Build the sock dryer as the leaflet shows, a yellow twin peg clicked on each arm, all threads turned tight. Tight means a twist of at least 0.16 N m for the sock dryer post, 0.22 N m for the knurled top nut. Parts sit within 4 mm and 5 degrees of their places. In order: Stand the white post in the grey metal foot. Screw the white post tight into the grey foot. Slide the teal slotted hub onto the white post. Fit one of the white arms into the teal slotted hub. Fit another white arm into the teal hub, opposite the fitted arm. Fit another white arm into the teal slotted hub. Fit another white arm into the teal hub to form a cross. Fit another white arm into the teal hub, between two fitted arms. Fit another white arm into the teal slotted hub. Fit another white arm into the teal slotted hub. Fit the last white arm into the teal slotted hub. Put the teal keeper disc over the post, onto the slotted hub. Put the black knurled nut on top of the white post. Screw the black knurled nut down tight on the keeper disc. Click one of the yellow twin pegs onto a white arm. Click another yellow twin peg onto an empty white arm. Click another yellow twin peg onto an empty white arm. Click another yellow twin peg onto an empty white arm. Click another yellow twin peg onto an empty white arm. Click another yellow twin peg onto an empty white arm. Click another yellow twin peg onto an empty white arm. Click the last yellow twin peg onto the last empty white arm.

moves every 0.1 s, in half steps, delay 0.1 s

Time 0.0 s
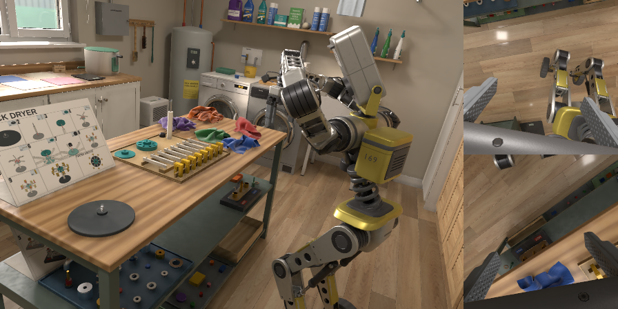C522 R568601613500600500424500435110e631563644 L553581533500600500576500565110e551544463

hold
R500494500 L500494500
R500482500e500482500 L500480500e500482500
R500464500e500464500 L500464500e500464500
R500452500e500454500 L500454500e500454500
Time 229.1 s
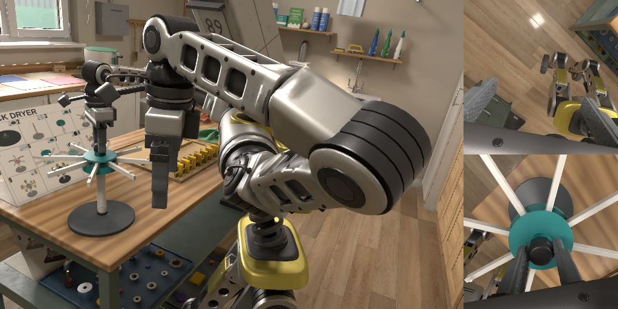C522 R416600475500600500458500591032e456555535 L483565365500600500496500600110e536527320

R500500500502608500500
R500500500500608500500
R500500500500604500500
R500500500500588500500
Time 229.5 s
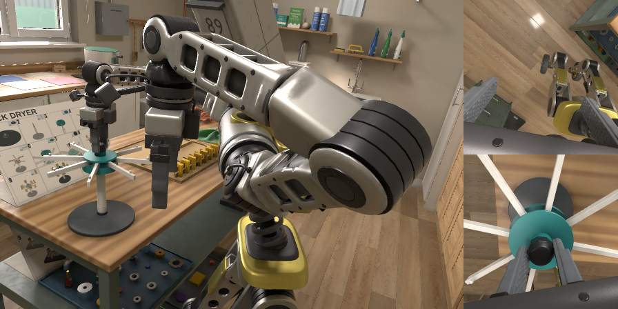C522 R416600475500600500527500596032e456555535 L483565365500600500496500600110e536527320

R500500500500570500500e502486498
R500500500500552500500
R500500500500540500500
R500500500500530500500
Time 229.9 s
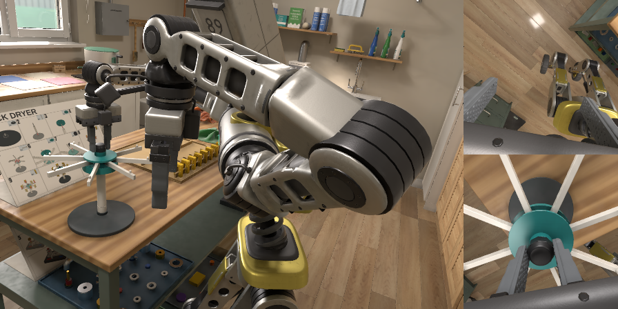C522 R416600475500600500574500567032e456553535 L483565365500600500496500600110e536527320

R500500500500522500500
R500500500500514500500
hold
hold
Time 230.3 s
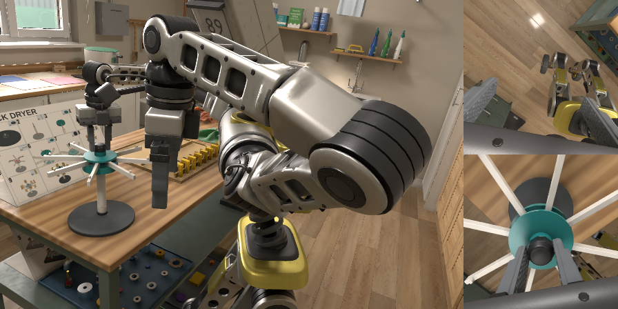C522 R416600475500600500582500558033e456552535 L483565365500600500496500600110e536527320

R498500500500502500513
hold
hold
hold
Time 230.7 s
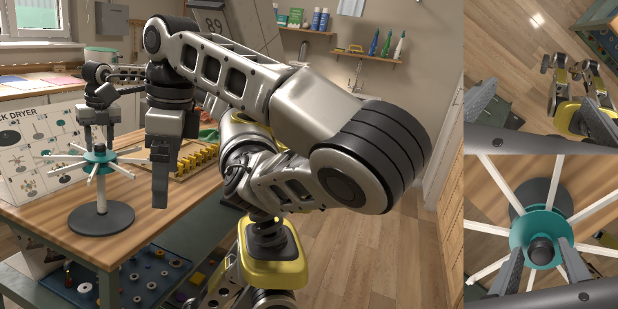C522 R416600475500600500582500557046e456552535 L483565365500600500496500600110e536527320

hold
hold
R500476500
R503454506500504500506
R520452533500514500500
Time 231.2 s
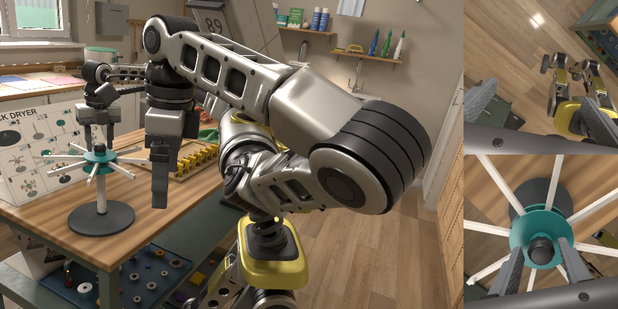C522 R416596475500600500583500556046e457551535 L482565365500600500496500600110e536527320

R535470566500524498500
R546496587500528500500
R550520592500530500500
R550536592500530498500
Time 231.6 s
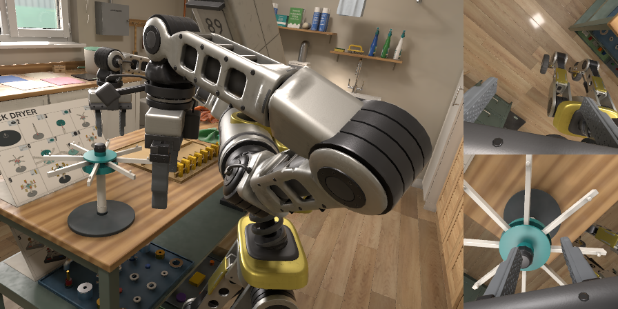C522 R424592490499600500591501541052e469553548 L483565365500600500496500600110e536527320

R548544590500530498500
R548548590500530500500
R548550588502530500500
R547550585502530498500
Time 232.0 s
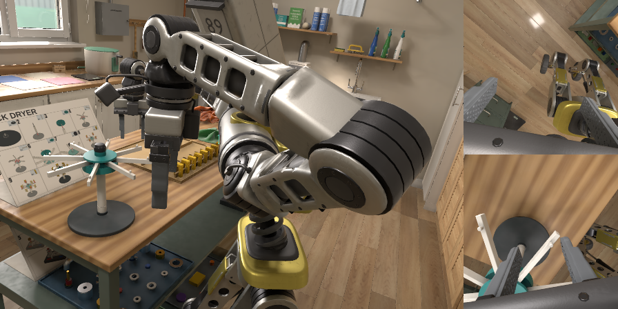C522 R434602509499600500598501519052e488561560 L483565365500600500496500600110e536527320

R547552585500532498500
R546552587500532500500
R547554585500530500500
R547554585500530498500
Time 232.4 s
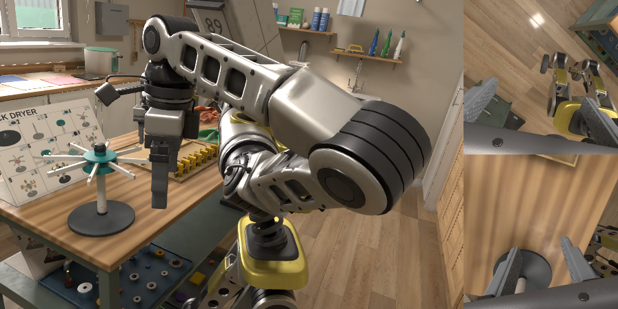C522 R444613528500600500600500495052e508567566 L483565365500600500496500600110e536527320

R545552585500530500500
R546552587502530500500e583520495
R547554585502530500500e574522490
R543554583500530500500
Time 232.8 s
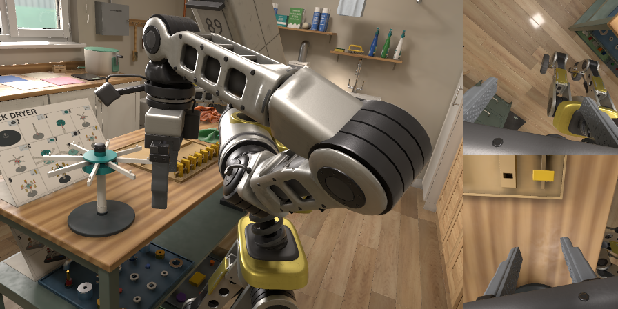C522 R453623544500600500597500476052e522570565 L483565365500600500496500600110e536527320

R540556576500528500500
R532552557502524498500
R519540535502516500500
R508522517500508500500
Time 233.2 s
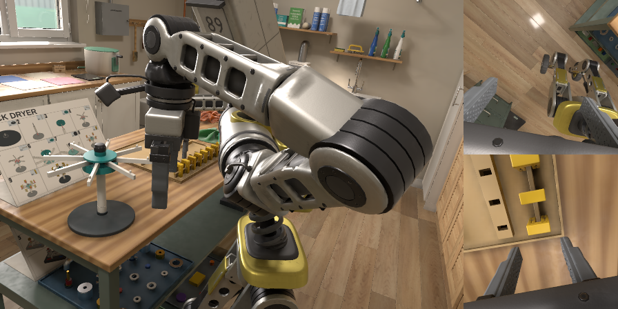C522 R462636561500600500589500455052e534572563 L483565365500600500496500600110e536527320

R503508505
hold
hold
hold
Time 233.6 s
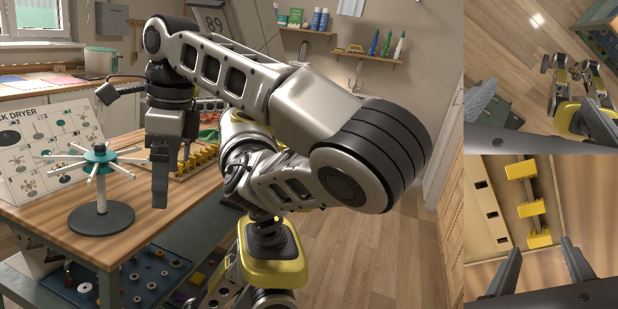C522 R463638562500600500588500453052e534572563 L483565365500600500496500600110e536527320

hold
R498522500
R498544502
R500548502
R500538502
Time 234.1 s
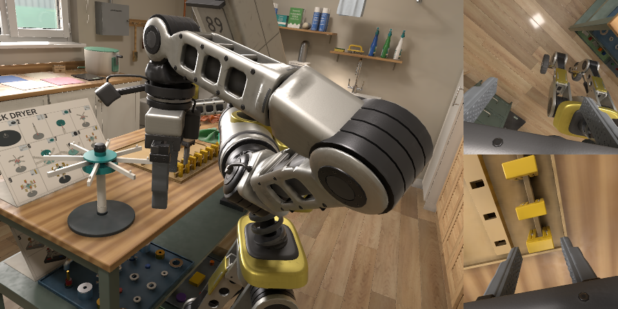C522 R463644562501600500588499453052e532571564 L483565365500600500496500600110e536527320

R500522500
hold
hold
hold
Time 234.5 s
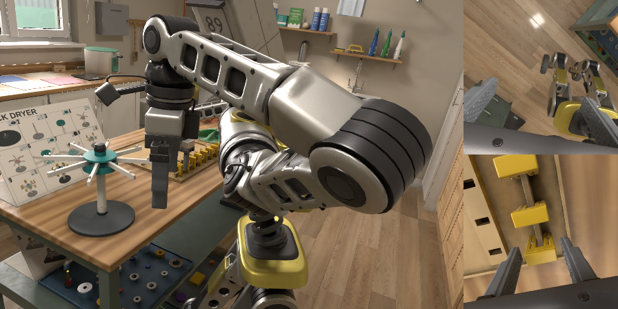C522 R463648562500600500589500453052e531571564 L483565365500600500496500600110e536527320

hold
R498500500500502500460
R498500500500502500460
R500500500500500500463
hold
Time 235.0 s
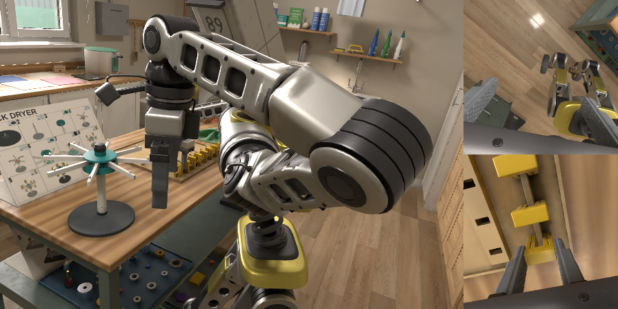C522 R463648562500600500588500453035e531571564 L483565365500600500496500600110e536527320

hold
hold
R500478500e510510497
R500452500
R495428495500496502500
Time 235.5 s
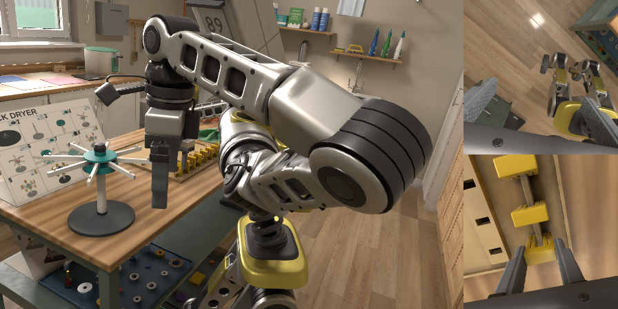C522 R463645562500600500588500453035e533573563 L482565365500600500496500600110e536527320

R486416486500490500500
R470416470500484498500
R454424453500480498500
R443434444500478500500
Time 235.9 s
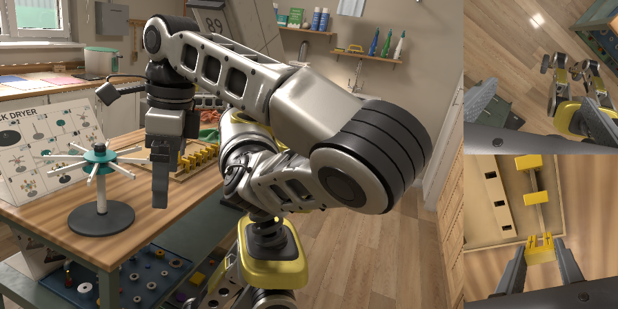C522 R460629559500600500591500459035e532572564 L483565365500600500496500600110e536527320

R440440439500478500500
R438442437500478500500
R438442437500478500500
R438444437500478500500
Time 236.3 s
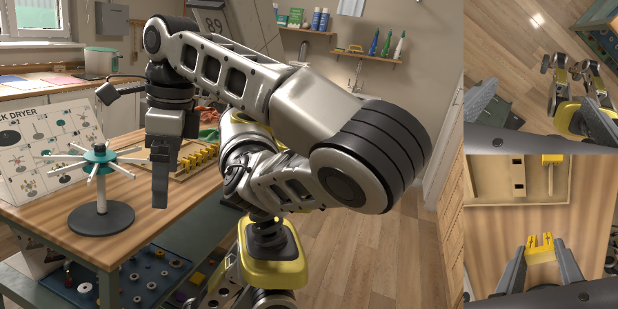C522 R445614544500600501597500477035e511568566 L483565365500600500496500600110e536527320

R438444437500478500500
R436446435498478502500
R434450434500478502500e413466474
R435456432500478500500
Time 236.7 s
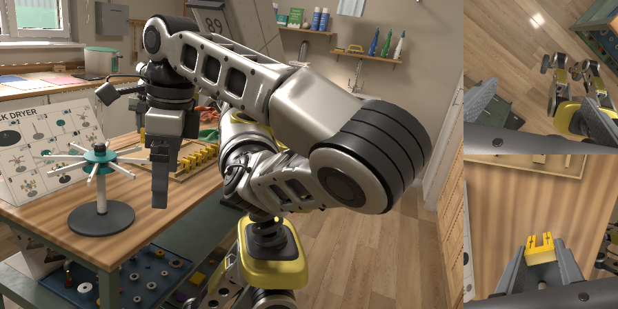C522 R433603532500600500600500491035e497564563 L483565365500600500496500600110e536527320

R433460432500478500500
R431468430500478500500
R435474432500480502500
R447484444500484502500
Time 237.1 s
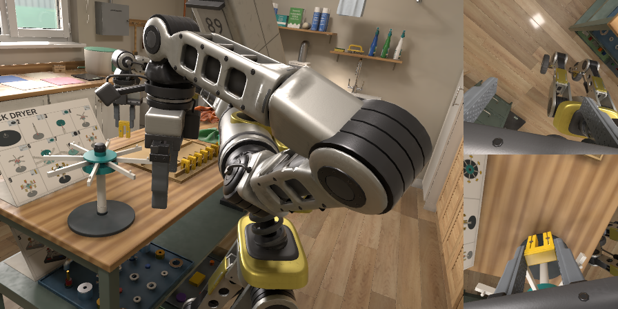C522 R419595518501600501600499508035e478557555 L483565365500600500496500600110e536527320

R463494463500490502500
R480500481
R493500495500498500500
hold
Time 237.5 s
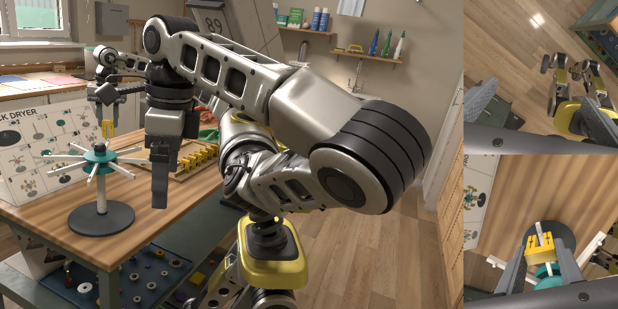C522 R410593509500600501599500516035e468554548 L482565365500600500496500600110e536527320

hold
R502524500
R502548500
R500558500
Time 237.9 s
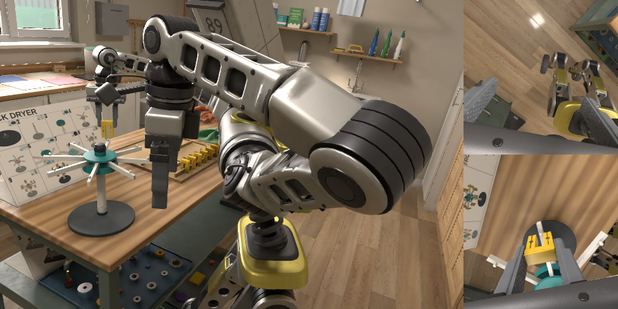C522 R410596509500600501599500516035e468556549 L483565365500600500496500600110e536527320

R500552500
R500540500
R500526502
R500520502e504500503
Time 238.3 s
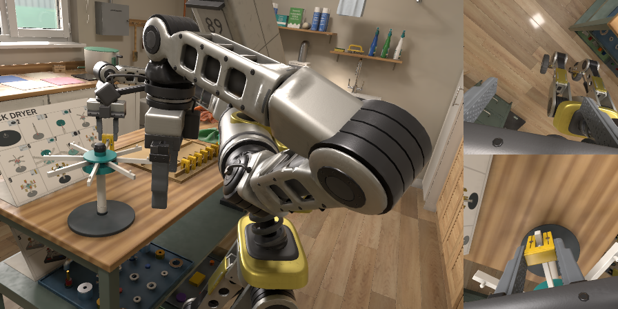C522 R410606509500600501599500516035e469559549 L483565365500600500496500600110e536527320

R500522498
hold
R502516498498498500500
hold
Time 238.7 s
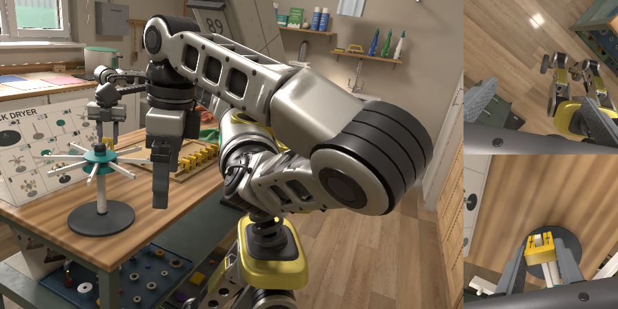C522 R410608509500600501599500516035e469559550 L483565365500600500496500600110e536527320

hold
R500500498
R500492498
R500488498
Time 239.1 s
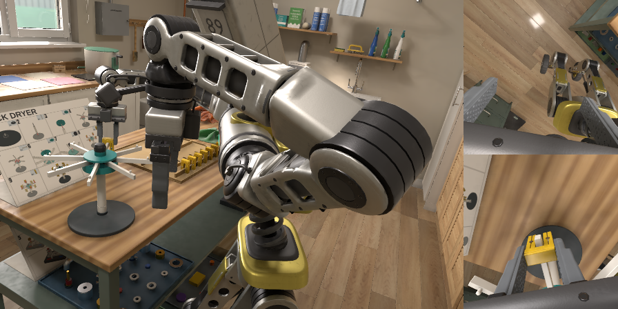C522 R410608509499600500599501517035e470559550 L483565365500600500496500600110e536527320

R500486500
hold
R500496500
hold
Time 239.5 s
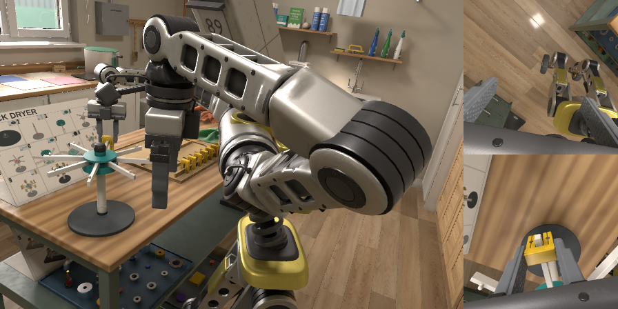C522 R410606509500600500599500517035e469559550 L482565365500600500496500600110e536527320

hold
R500504502
R500508502500500500513
R500508502
R500504500
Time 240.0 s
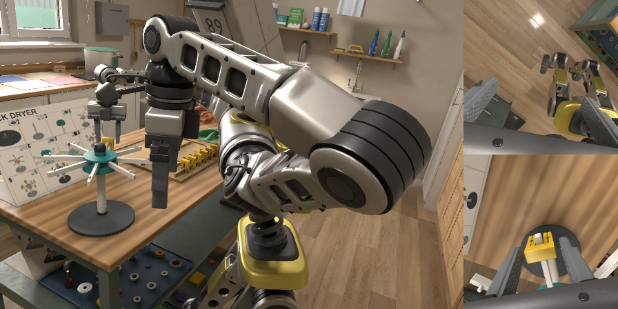C522 R410607509500600500599500517048e469559550 L483565365500600500496500600110e536527320

hold
hold
hold
R500476500
R503456505500502500504
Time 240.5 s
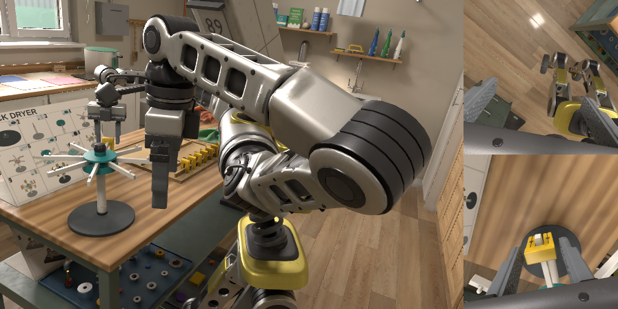C522 R410605509500600500599500517048e469559550 L482565365500600500496500600110e536527320

R523458523500508500500
R544478547500516500500
R557504567500520500500
R564528574500520498500
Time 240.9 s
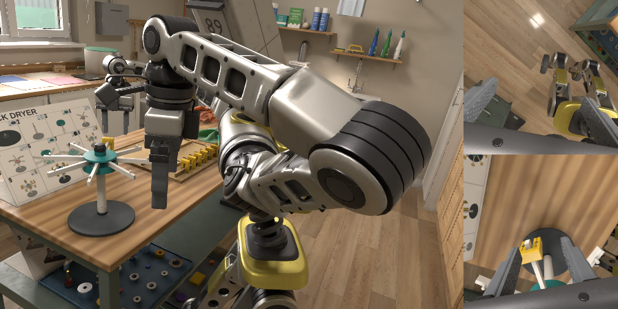C522 R417600516499600500600501509052e475558553 L483565365500600500496500600110e536527320

R568542574500522498500
R568546574500522500500
R566546574500520500500
R566544574500520498500
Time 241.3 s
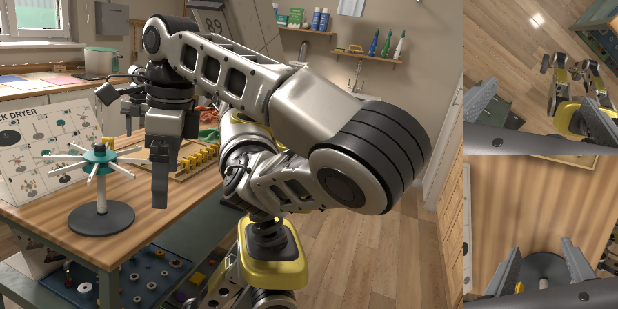C522 R431609532499600500600501493052e493564562 L483565365500600500496500600110e536527320

R566546574500520498500
R567546572500520500500
R566546574500520500500
R566546574500522500500e584520493
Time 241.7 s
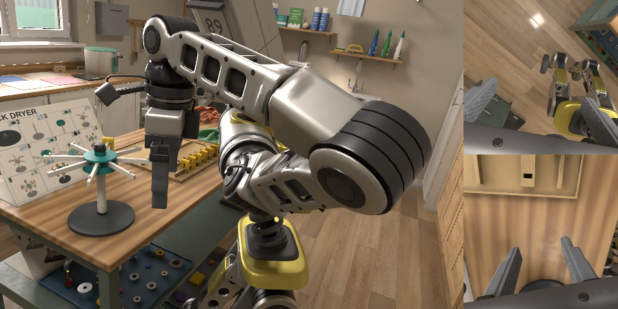C522 R446619548499600500598500478052e513568566 L483565365500600500496500600110e536527320

R564546574502522500500
R565546572502520500500
R565548572500520498500
R559550567500520500500
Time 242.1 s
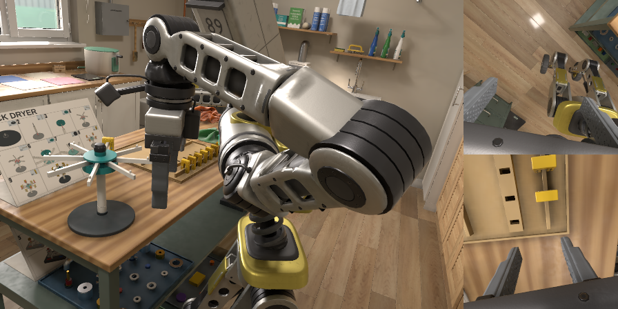C522 R460629563500600500593500463052e531572564 L483565365500600500496500600110e536527320

R544546549500516500500
R528538530500510500500
R512522514500506500500
hold
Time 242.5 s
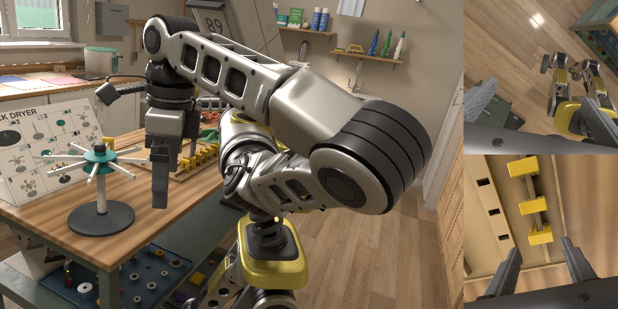C522 R469638573500600500589500453052e539572562 L483565365500600500496500600110e536527320

hold
hold
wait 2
R498498498
hold
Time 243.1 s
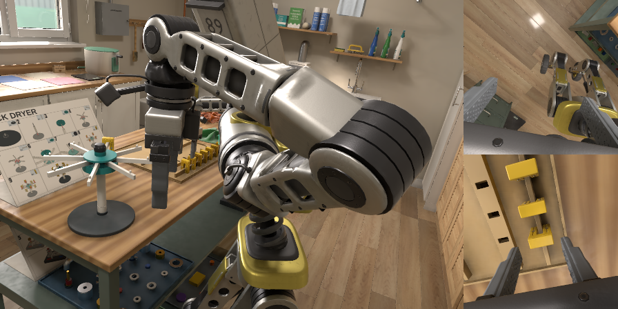C522 R468638573500600500588500453052e539572562 L483565365500600500496500600110e536527320

hold
hold
R500522500e494506501
R500544500e490506503
R500548502e490506503
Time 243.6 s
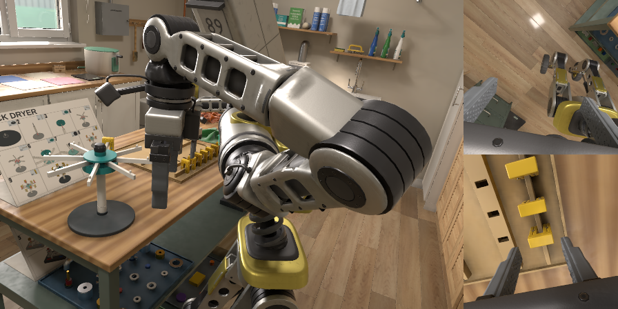C522 R468641572500600500588500453052e538572562 L483565365500600500496500600110e536527320

R502540502
R502524500
hold
hold
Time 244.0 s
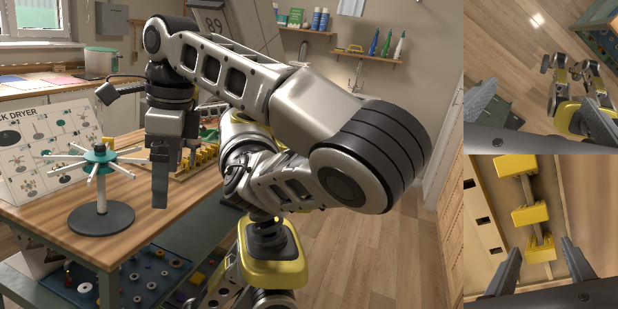C522 R468648573500600500588500453052e537573562 L483565365500600500496500600110e536527320

hold
R500500500500500500460
R500500500500500500460
R500500500500500500460
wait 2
R500500500500500500460
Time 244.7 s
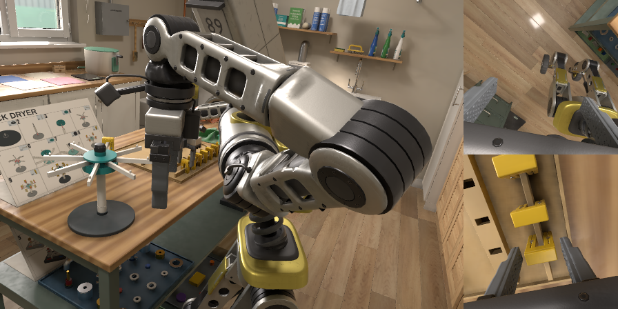C522 R468648573500600500588500453035e537573562 L483565365500600500496500600110e536527320

R500500500500500500490
R500500500500500500490
R500500500500500500490
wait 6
R500476500
R500450500500498500500
R498436498500492498500
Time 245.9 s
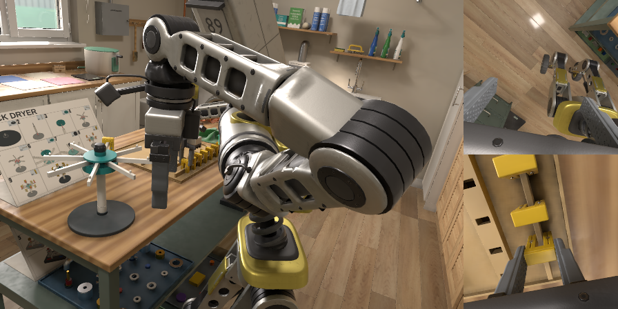C522 R468645573499600500588500453035e538572562 L482565365500600500496500600110e536527320

R499436494500486498500
R494442485500474500500e504504499
R491452477500466500500
R488458470500462500500
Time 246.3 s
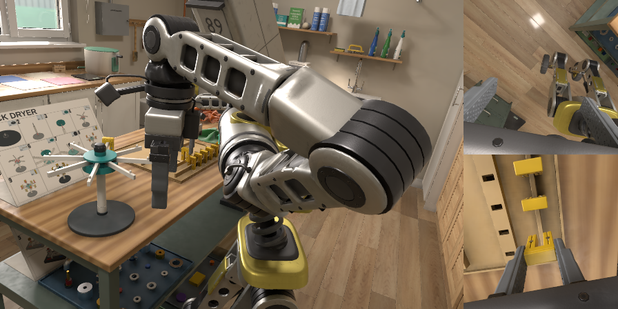C522 R468633571500600500593500463035e539572562 L483565365500600500496500600110e536527320

R487460464500462500500
R487462462500462500500
R485466462500462500500
R485468460500462500500
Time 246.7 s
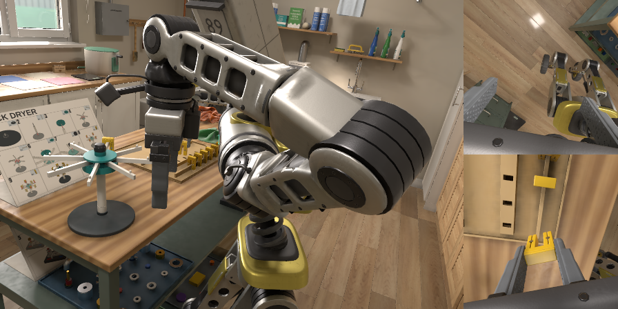C522 R465624564500600500600500491035e538572562 L483565365500600500496500600110e536527320

R486468458500462500500
R486468458500462500500e477504505
R485468460498462498500
R483468459498462498500
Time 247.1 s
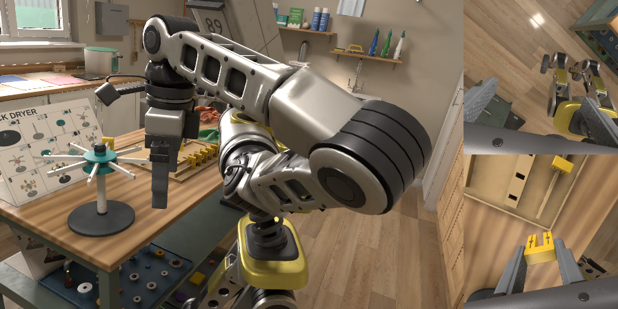C522 R462617555499600501598500520035e533571563 L483565365500600500496500600110e536527320

R486468458500462500500
R486466458500462502500
R486468458500462500500
R484468457500462498500
